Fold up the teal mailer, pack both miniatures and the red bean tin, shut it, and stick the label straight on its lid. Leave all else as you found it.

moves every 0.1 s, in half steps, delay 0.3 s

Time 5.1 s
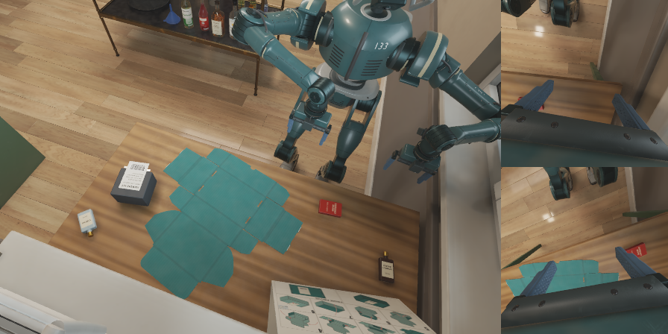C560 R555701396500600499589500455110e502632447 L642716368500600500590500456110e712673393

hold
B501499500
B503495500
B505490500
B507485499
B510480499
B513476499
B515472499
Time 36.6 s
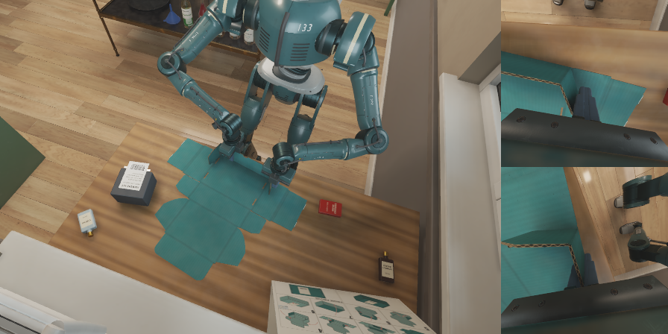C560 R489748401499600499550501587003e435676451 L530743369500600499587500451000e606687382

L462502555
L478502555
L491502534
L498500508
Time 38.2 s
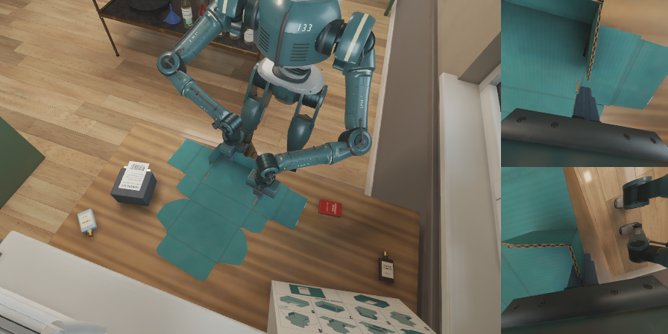C560 R489748401499600499549502587003e435676451 L517743356498600496587500450000e590685380

R502502514500498500500 L501498480507500522540
R505502526500496500500 L503492462515502542540
R505502532 L507488452517502550540
R505498530502496500500 L505486452515502552540
R505482518502496500500 L507486452515502552540
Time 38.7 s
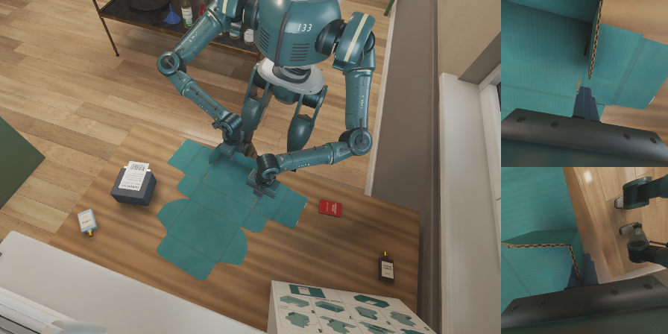C560 R489748403499600498548502588003e434676452 L517743353488599499586510451004e596686380

R502460504502496500500 L507486452515502550540
R500438498e488466492 L507500462515502542540
R500426498500498500500e486460492 L505516474511502532540
R500424500e488462494 L504516488507502518537
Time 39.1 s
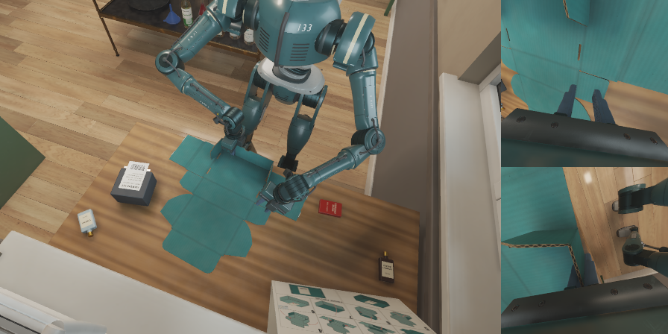C560 R490746407499600499546502589003e433675453 L519740343453587511575546453040e605688383

R500430500 L500506496
R500454500 L492500504
R500478498 L482500511
R500494500 L470500517
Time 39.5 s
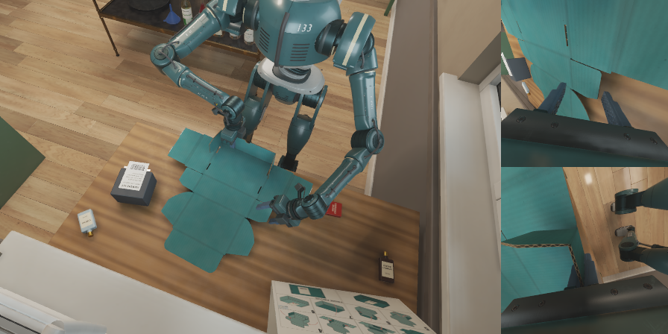C560 R490732407499600498545502589003e431668452 L520742339437576517564563456071e604690385

R500500500 L461502521
R500514500 L464500517
R500532500 L474500513
R500552500 L484500508
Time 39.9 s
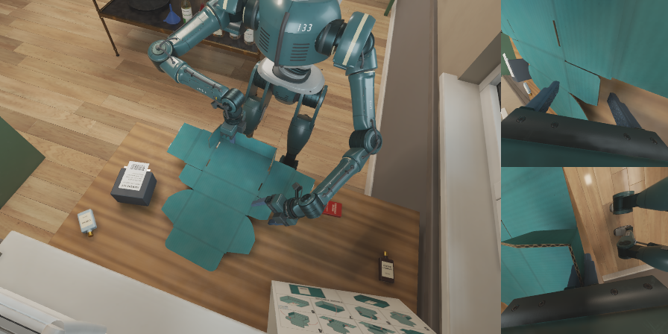C560 R490726407499600499545502589003e430666451 L515742341437576518563563456090e601691385

R502566500 L488498508
R502572500 L488494506
R502570500 L488494506
R500554500 L488494506
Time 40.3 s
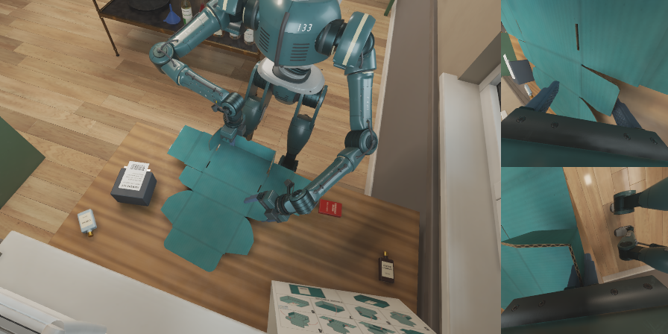C560 R490734407499600499545501589003e431670452 L510742343437576517564563456091e599692385

R500536502 L488494506
R500518502 L484488506494498490500
L478484511487496480500
L472492513483494466500
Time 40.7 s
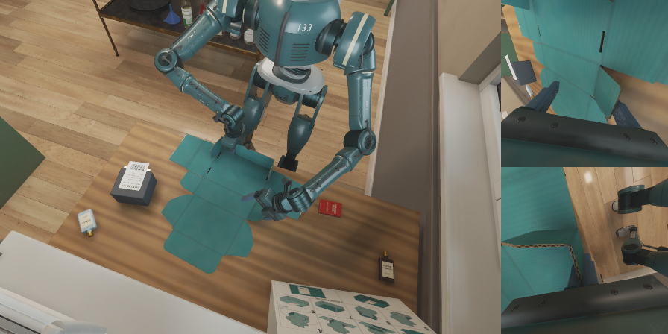C560 R490746407499600498545502589003e433675453 L508741345437576518564563456091e598692385

L470508513479492457500
L468514511477490453500
L468516513477490455500e422474488
L468518513479492459500
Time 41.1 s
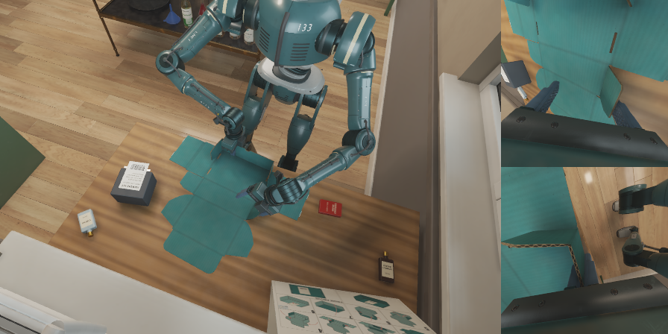C560 R490748407499600498545502589003e434676454 L503739347452587508575546453091e592688381

L468518513483494466500
L466518515487496476500
L466520517492496484500
L468526517496498492500
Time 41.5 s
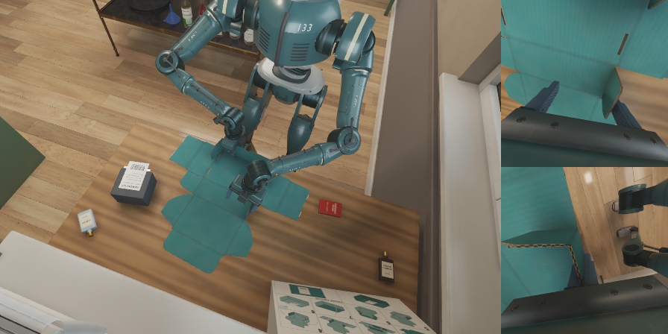C560 R490748407499600498546502589003e433676454 L497742349479597492587515453091e579684380

L472528515
L484518510
L494508504
hold
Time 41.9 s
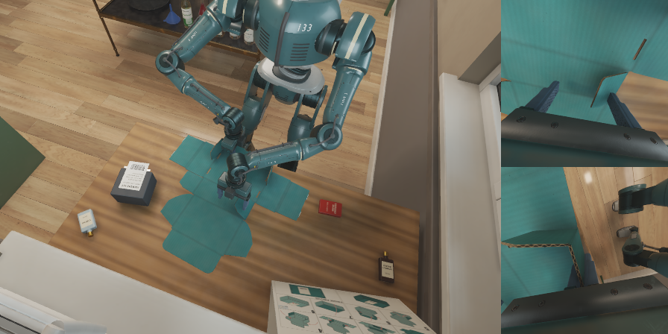C560 R490748407499600498546502589003e433676454 L490746352492598484589500455091e566683383

hold
L500500500
L502498498502500500460
L518494491504500498460
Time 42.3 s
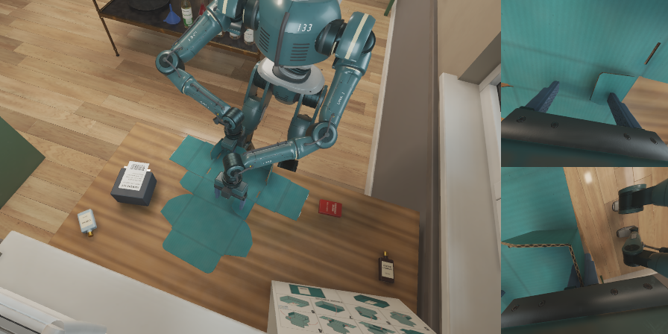C560 R490748407499600498546502589003e433676454 L488748353492598484589500455091e563684385

L534488483508500496460
L541486477510500496460
L541484477510500496460
L539486479510500494460
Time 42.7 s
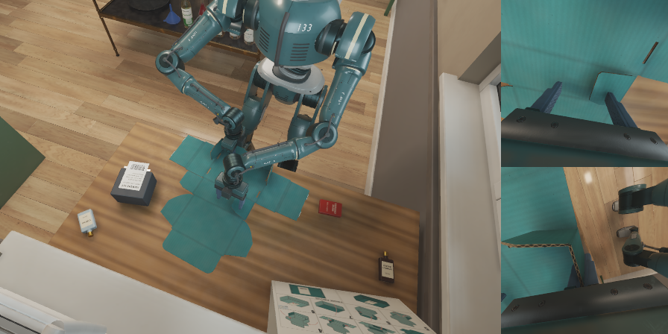C560 R490748407499600498545502589003e433676454 L490747352493599486589500455072e565683383

L537488481512500494460
L534492483516500494460
L532496487518500491500
L528498489518500489500
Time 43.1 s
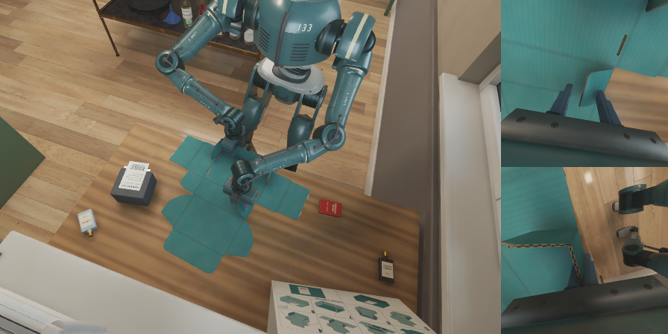C560 R490748407499600498545502589003e433676454 L499744348497600494589500455036e570681381

L524498491516500492500
L508502500512500496500
hold
hold
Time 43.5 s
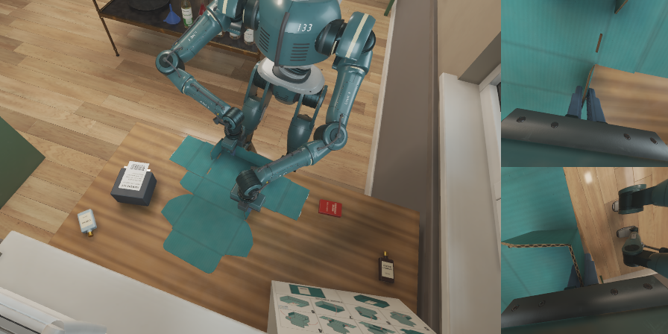C560 R490748408499600499546502589003e433676454 L506743344504600506589499455003e567678380

hold
hold
L502504504502500500507
L502502504
L506496512494500502500
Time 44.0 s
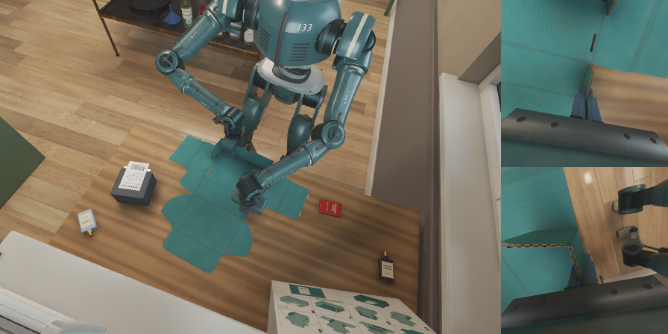C560 R490748408499600499545501589003e433676454 L507743344505600509589500455002e567678380

L509488520486500506500e558512488
L511482528484500508500
L511484534484502510500
L511488538486502510507
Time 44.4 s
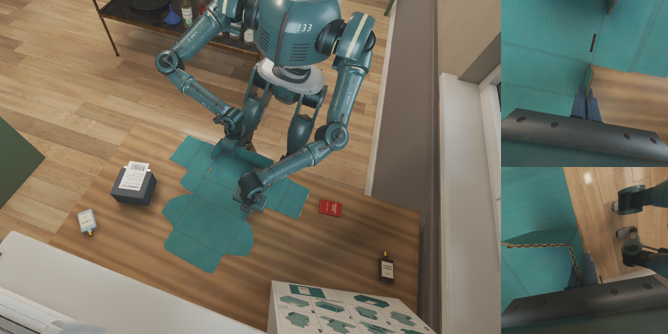C560 R490748408499600499545501589003e433676454 L508742344503600504589499455002e570679379

L511494540486502510500
L511498542486504510500
L511502544486504510500
L511508544486504510500
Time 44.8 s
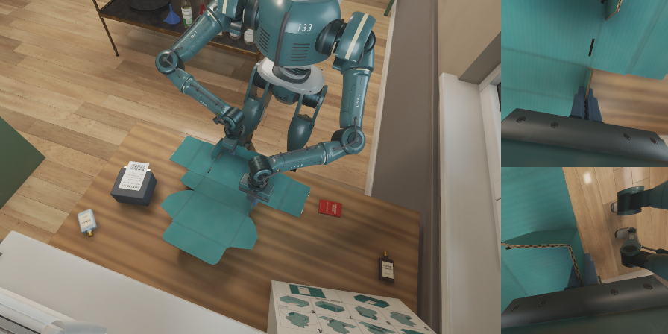C560 R491748408500600500544500590003e433676454 L511738350495599487590499457003e586682378

L511512542486504510507
L511514542484504510500
L511520540486504510500
L511526538486504508500
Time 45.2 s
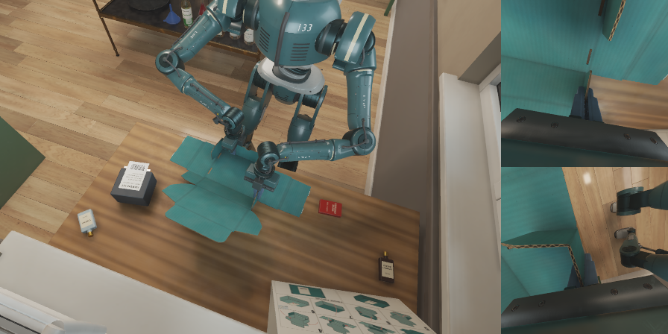C560 R491748408500600500544500590003e433676454 L514738356488596474590499456003e595685380

L509532538488504506500
L507540532
L505544524506504500500
L500544514
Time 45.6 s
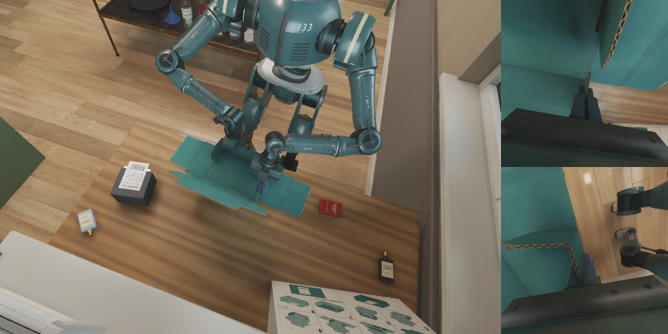C560 R491748408500600500544500590003e433676454 L517740362482590461590499456004e602689383

L498544508e496506504
L498542506
L500538504504502498500
L500530504
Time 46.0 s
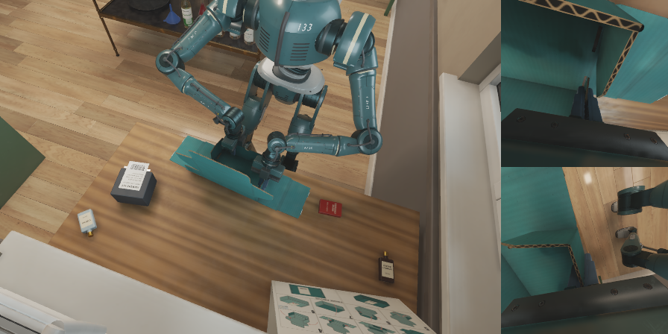C560 R490748408499600499545501589003e433676454 L518746364481590462590500456003e603691385

hold
hold
R500500496500500500523 L500516502502502498490
hold
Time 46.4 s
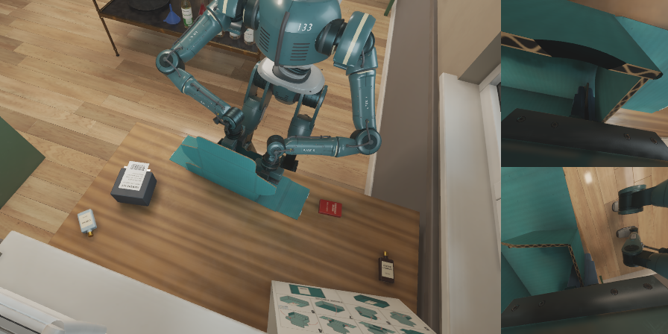C560 R490748408499600499545502589003e433676454 L518750365481591463590500455003e603692385

hold
hold
hold
L498516502502500498500
R500476502
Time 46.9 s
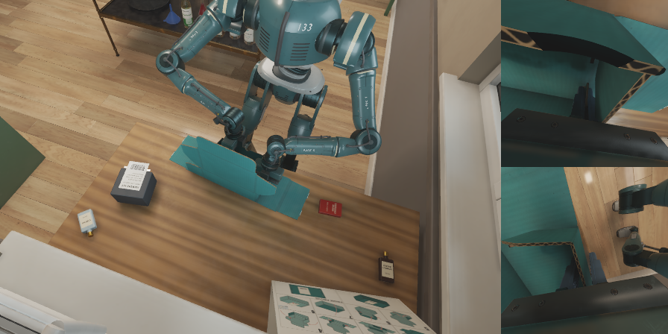C560 R490748407499600498545502589026e434676453 L518750365481591463589500455002e603692385

R502432504498500502500e484464494
R500400504494502502500
R496390506494504500500
R484414506498518494500
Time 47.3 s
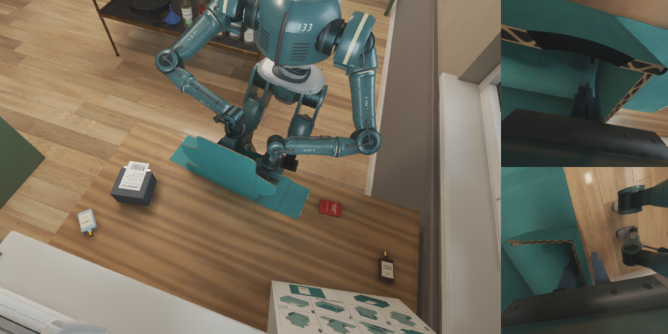C560 R491742408498600498545503589026e432673453 L518750365481591463589500455002e603692385

R464452505500538486500
R450486503501552480500
R444500504503556476500
R444502502503556476500
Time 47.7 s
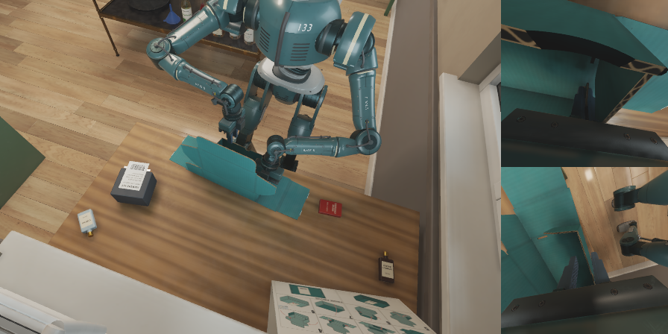C560 R487724409502600494558504582026e426666457 L518750365481591463589500455002e603692385

R444504502501556476500
R446504500501556476500
R444502500501556476500e480492565
R446502500503554478500
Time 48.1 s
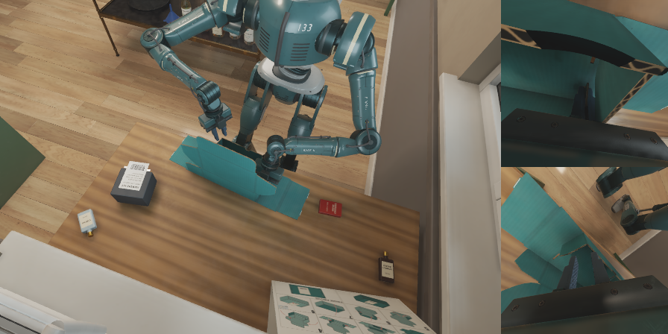C560 R475723410517598492585490552026e419667472 L518750365481591463590500455002e603692385

R444502500503554478500
R444502498501556476500
R444502498501556476500
R442502498501556476500
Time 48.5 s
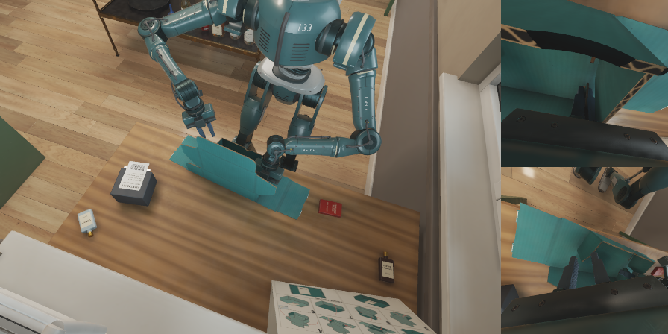C560 R465723410527595485595475518026e416665483 L518750365481591463590500455002e603692385

R442502498501556476500
R454500499501542482500
R476500499502520492500
hold
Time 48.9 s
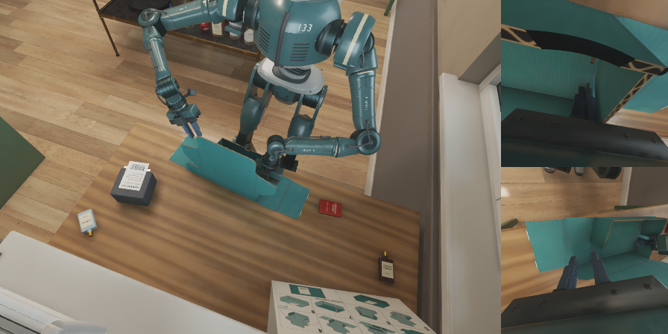C560 R451724410536589471586457474026e414664497 L518750365481591463590500455002e603692385

R502502498500500500500
hold
hold
hold
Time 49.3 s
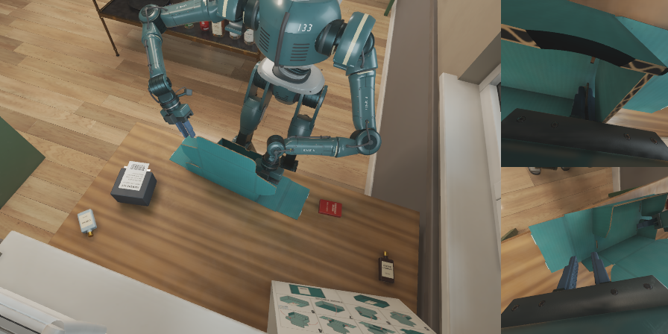C560 R448723410536588468582454466026e414664500 L518750365481591463590500455002e603692385

R483522466496498486474
R468542435491496472500
R462552419489496466500
R464548421489494468500
R468546427489496472500
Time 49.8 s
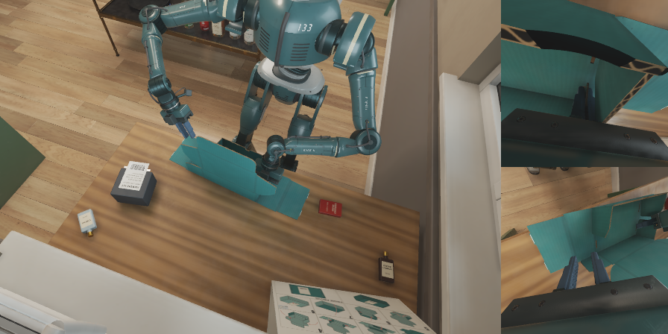C560 R447725407540586467580450467026e414665498 L518750365481591463590500455002e603692385

R474544433489498474500
R500538442493498482500e538530425
R531532453496498492500e529518447
R545524477494500502500
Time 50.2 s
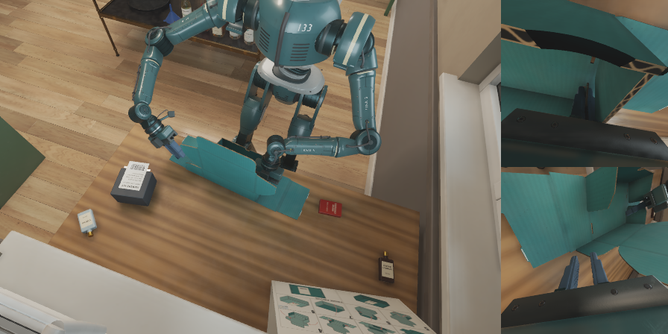C560 R439736389562569463565428475013e422679478 L518750365481591463590500455002e603692385

R548520503488502506500
R543512523486502514500
R539504537487504522500
R543502539493506534500
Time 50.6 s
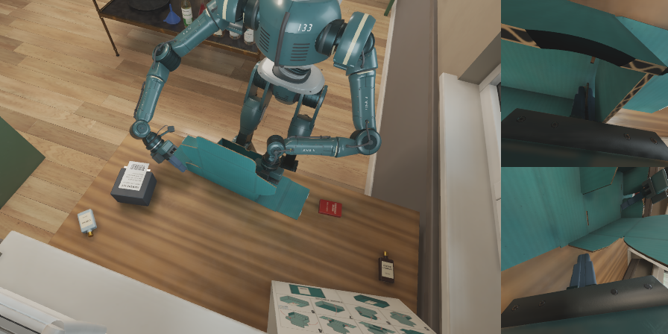C560 R446742382566564460562424480000e426683474 L518750365481591463590500455002e603692385

R549504533503510542500
R553502521507512544500
R550500511511512544500
R548500499513514544500
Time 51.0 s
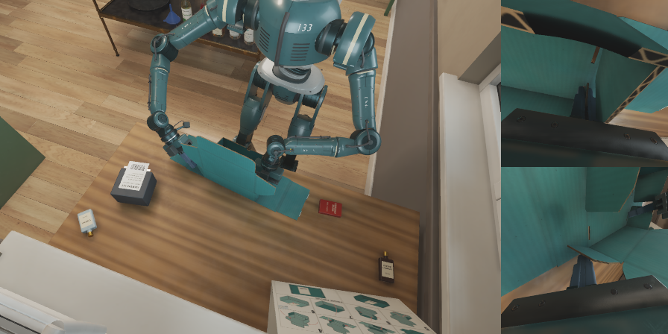C560 R455743389550573453576437482000e420678486 L517750365481591463589500455002e603692385

R546500485517516544500 L502516502
R545500471519518541500
R541500459519516537500
R533500453515512532500
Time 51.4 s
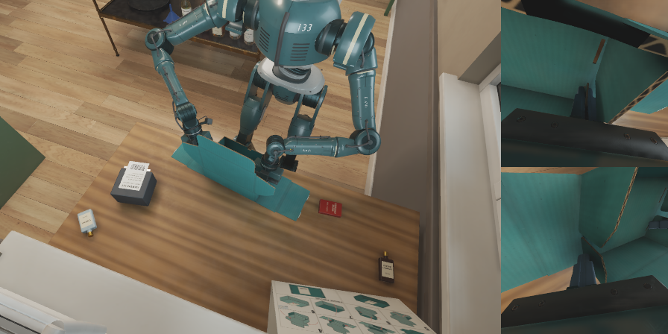C560 R465743391519588456589466471000e421677476 L517750365481591463589500455002e602692385

R523500449513510524500
R509498466508506514500
R494490504500500502500
R483478534496496490500
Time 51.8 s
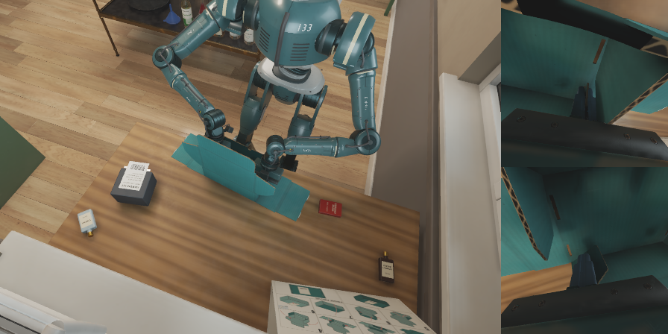C560 R473743384493594465591491460000e430679461 L517750365481591463589500455002e602692385

R479464539498496484500e455476549
R485448524501496482500
R486432512505496482500
R490436506506496484500
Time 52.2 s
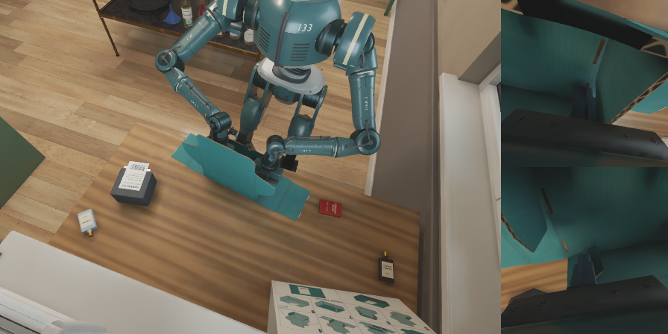C560 R472740385492594467591493459000e428677461 L517750365481591463589500455002e603692385

R494462502
hold
hold
hold
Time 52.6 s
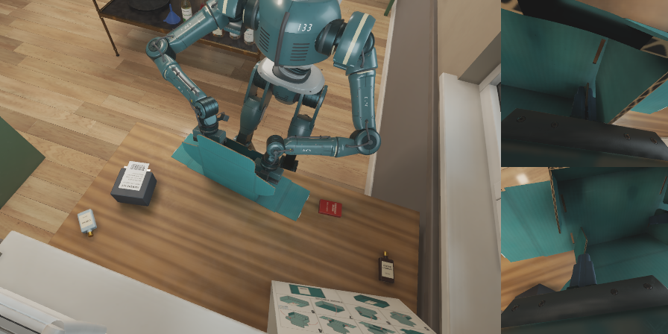C560 R470727388504595469591484461000e423671465 L517750365481591463589500455002e602692385

hold
R500502498
hold
R498502500500500498500
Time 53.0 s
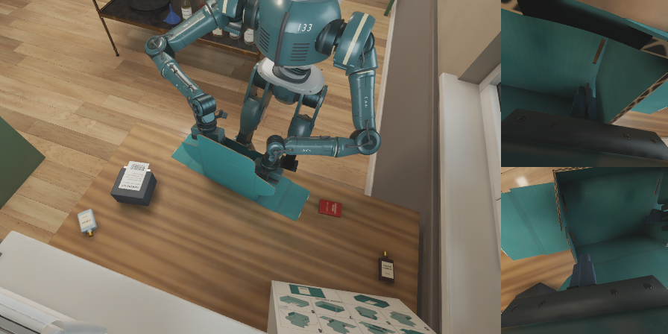C560 R470726388504595469591484461000e423671465 L517750365481591463589500455002e602692385

R474502517498498490500
R443500538495496480500
R423498548493496474500
R421500550493498472500
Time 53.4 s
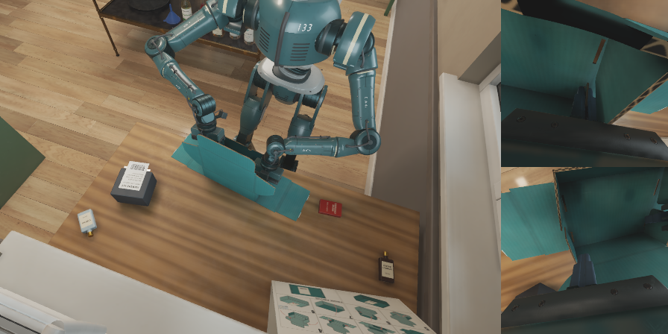C560 R468726389507595469590481461000e422671468 L517750365481591463589500455002e602692385

R421500552493498472500
R419498552493496472500
R419498552493496472500
R423498550493496474500e496476564
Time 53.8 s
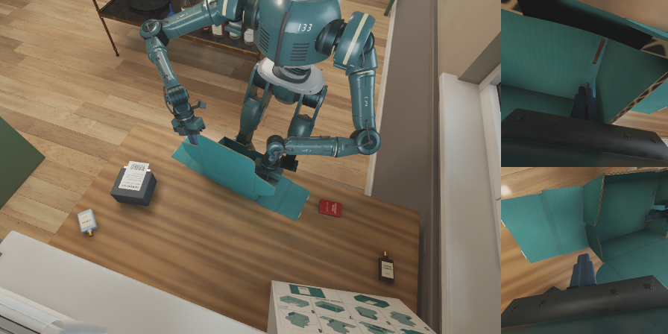C560 R452726400526590465585462465000e415668490 L517750365481591463589500455002e603692385

R425506548493496474500 L502516502504500504500
R431518546493496474500 L502514502506500508500
R449540533495496480500 L502514502508500514500
R469560521496498486500 L502514502511500518500
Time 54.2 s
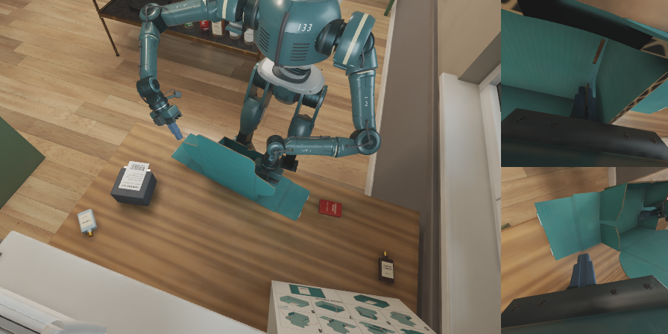C560 R436725410542582462578446469000e414664502 L517750365481591464589501455002e603692385

R484574510496498490500 L502514502511500518500
R494580502498498492500 L502514502510500514500
R516556490 L500514502506500510500
R539522477500500500500
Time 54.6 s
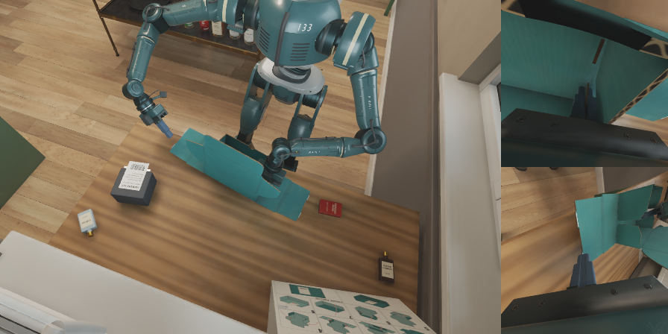C560 R426735416553574460570435473000e415666506 L517750365471591469588512455002e607691386

R553500470 L500514502
R555496470e498498486
R543486475 L500514502500500496500
R533472479 L500516502496500488500
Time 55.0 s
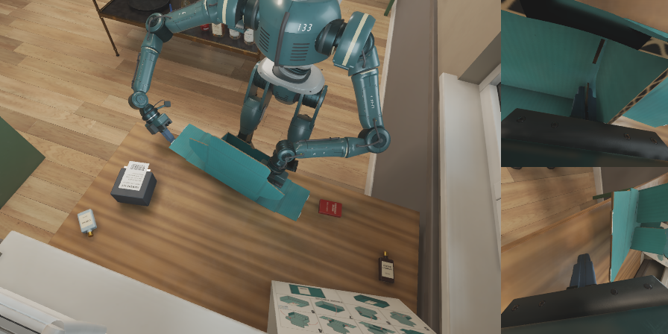C560 R431744414556573459569432474000e417673502 L518750365467590471588518455002e610691387

R531458481502500502500 L500516502492500484500
R533450481504502508500 L500516502491500482500
R539450477508502516500 L500516502494500484500
R545454475513502522500 L500516502494500486500
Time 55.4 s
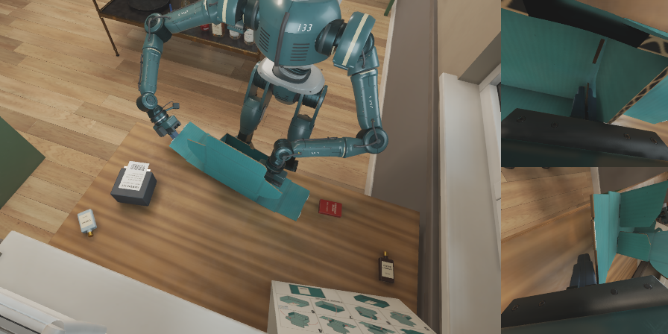C560 R440740409555573459569433474000e416672500 L518750365472591469588512455002e609691386

R549456471515504526500 L500516502496500490500
R551456471517504530500
R551464475519506533500
R551474481519506535500
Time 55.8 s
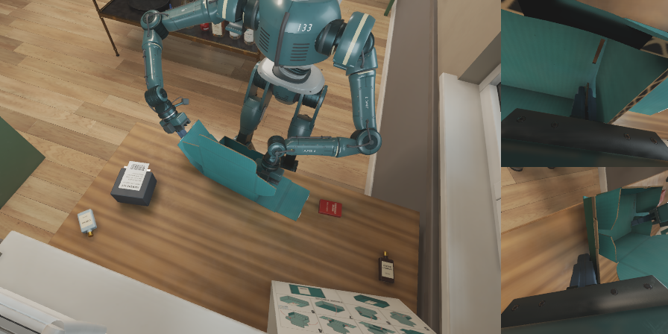C560 R449730404545582464577444468000e415667497 L517750365480591464589501455002e603692386

R554482484521506537500
R552484487521506535500
R536490491515504526500
Re507490472
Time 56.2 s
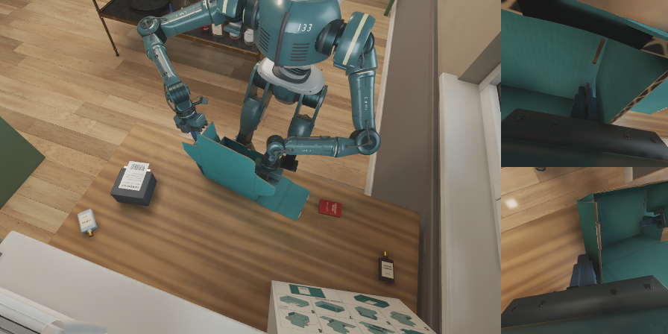C560 R462722399517596476587474458000e416664478 L517750365481591463589500455002e603692385

hold
hold
R508504492502502508540
R516508484505504518540
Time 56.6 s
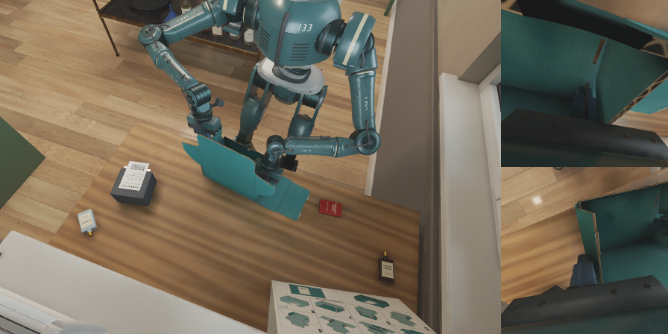C560 R467720398505598482589487455000e419663469 L517750365481591463589500455002e603692385

R519514477503504520540
R519518475501502518540
R517524472494500512540
R515530468488500508533
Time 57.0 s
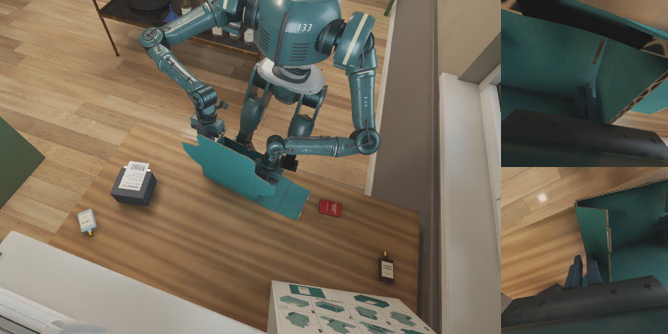C560 R469721397497599484589495454014e421663464 L517750365481591463589500455002e603692385

R507540472486502506500
R501546476488500504500
R496556484492500502500
R494562490
